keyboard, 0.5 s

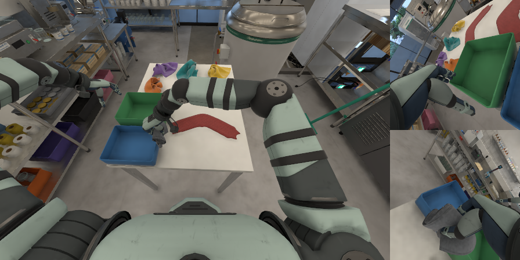R -170 476 295, 0 100 0, -99 0 -13, 18, tips 12 10 105, 14 41 105, 3 40 106, -11 41 103. L -384 418 453, 0 100 -1, -47 -1 -88, 80, tips 12 7 104, 17 -86 105, 3 -86 105, -11 -86 103. Base. Head 0 56. Camera 1410, 0 83 56, 100 0 0

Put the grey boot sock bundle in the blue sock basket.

R> a60 r1 s8 e7 x15
